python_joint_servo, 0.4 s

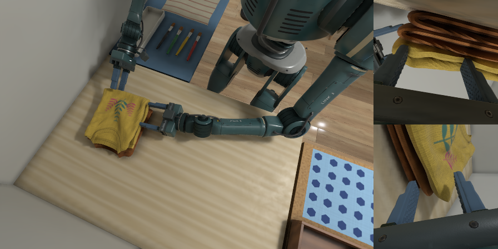R joints 12 72 -39 108 -143 12 -61, 505 -317 69, 80 36 -48, 44 20 88, 50. L joints 28 6 -51 77 -98 21 -58, 506 -153 57, 42 -89 -18, 90 43 0, 74. Torso joints 399. Base. Camera 631 146 684, -29 -25 -93, -68 74 1
right.servo_j([0.202, 1.255, -0.679, 1.888, -2.502, 0.206, -1.059])
right.gripper.move(0.050)
left.servo_j([0.491, 0.105, -0.895, 1.342, -1.715, 0.362, -1.013])
left.gripper.move(0.074)
torso.move(0.399)
base.move(0.000, 0.000, 0.000)

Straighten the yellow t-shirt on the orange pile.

right.servo_j([0.097, 1.299, -0.589, 1.935, -2.545, 0.193, -1.003])
